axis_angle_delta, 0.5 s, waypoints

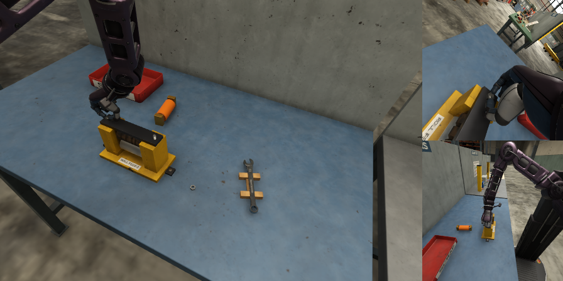R 158 -489 122, 0 -1 -100, 99 12 0, 5, tips 14 26 90, 15 49 92, 5 36 62, -9 34 55, -18 33 50. Base. Camera -326 -208 573, 34 -60 -72, -84 -54 5

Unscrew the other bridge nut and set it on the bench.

position: 0.1 0.2 0.0; rotation: -0.01 0.00 1.00 35.3; gripper: 0.0; thumb: 0.1 0.8 -0.3; index: 0.1 -0.7 -0.4; middle: 0.0 0.0 -0.5; ring: 0.0 0.0 -0.4; little: 0.1 0.0 -0.4
base: 0.0 0.0 0.0
